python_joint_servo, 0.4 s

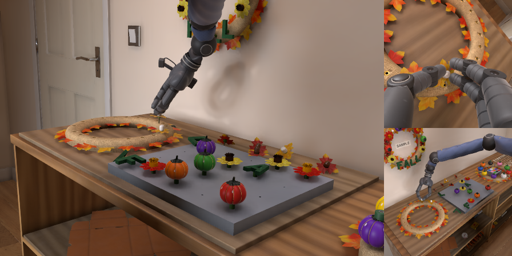R joints 90 12 -107 61 -48 35 110, 934 148 110, -13 58 -80, 77 57 28, 4, tips 0 -15 176, 15 12 177, -15 13 178. Torso joints 748. Camera 21 -818 372, 72 65 -24, 67 -74 3
arm.servo_j([1.563, 0.203, -1.871, 1.069, -0.835, 0.608, 1.914])
arm.gripper.move(0.004)
arm.move_thumb(0.000, -0.015, 0.176)
arm.move_index(0.015, 0.012, 0.177)
arm.move_middle(-0.015, 0.013, 0.178)
torso.move(0.748)

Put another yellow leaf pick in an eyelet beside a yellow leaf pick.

arm.servo_j([1.571, 0.199, -1.892, 1.043, -0.814, 0.607, 1.845])
arm.gripper.move(0.000)
arm.move_thumb(0.000, -0.012, 0.174)
arm.move_index(0.015, 0.011, 0.177)
arm.move_middle(-0.015, 0.009, 0.177)
